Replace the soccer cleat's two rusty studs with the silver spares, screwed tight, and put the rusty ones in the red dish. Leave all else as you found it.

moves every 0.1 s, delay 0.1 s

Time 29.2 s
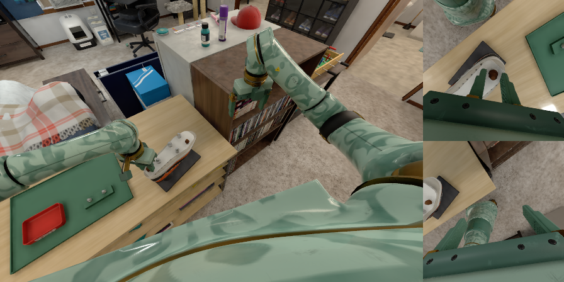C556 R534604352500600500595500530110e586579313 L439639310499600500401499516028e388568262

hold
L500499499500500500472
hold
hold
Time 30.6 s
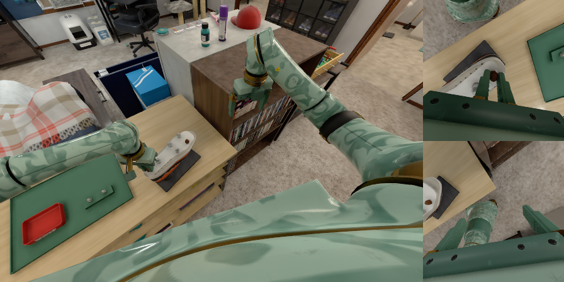C556 R534604352500600500595500530110e586579313 L440640310500600500400500494015e388569262

L500499499500443500500
L500499499500443500500
L500499499500442500500
L500499499500442500500
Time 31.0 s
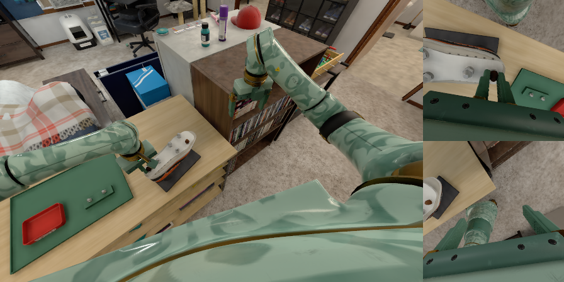C556 R534604352500600500595500530110e586579313 L440640310500600500437500422015e388568263

L500499499500442500500
L500499499500442500500
L500499499499443500500
L500499499499443500500
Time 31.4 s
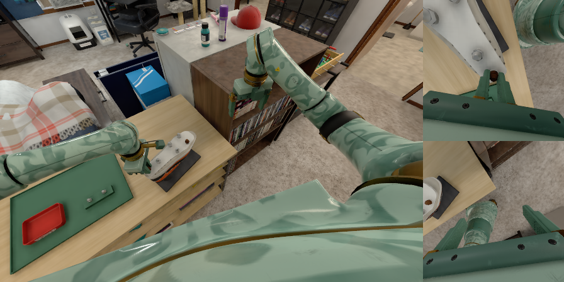C556 R534604352500600500595500530110e586579313 L440640310500600500506500400015e388567263

L500499499500443500500
L500499499500442501500
L500499499500442500500
L500499499500443500500
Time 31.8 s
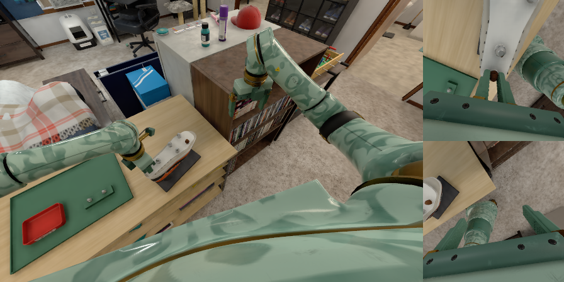C556 R534604352500600500595500530110e586579313 L440640310500600500584500446015e388566263

L500499499500443500500
L500499499500442500500
L500499499500442500500
L500499499500442500500
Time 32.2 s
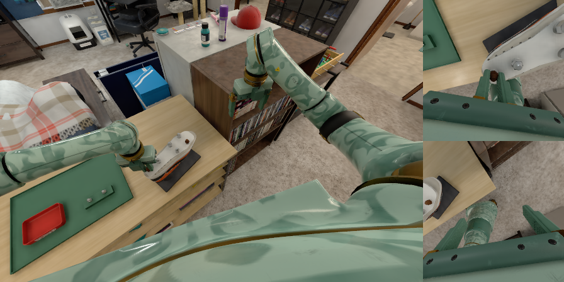C556 R534604352500600500595500530110e586579313 L440640310500600500596500527015e388565264

L500499499500445500500
L500499499500458500500
L500499499500472500500
L500499499500480500500
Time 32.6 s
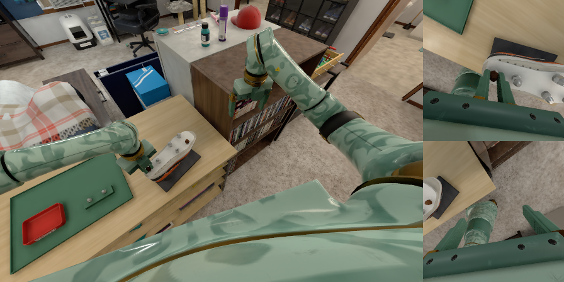C556 R534604352500600500595500530110e586579313 L440640310500600500557500582015e387564264

L500499499500484500513
L500499499500491500500
L500499499500497500500
hold
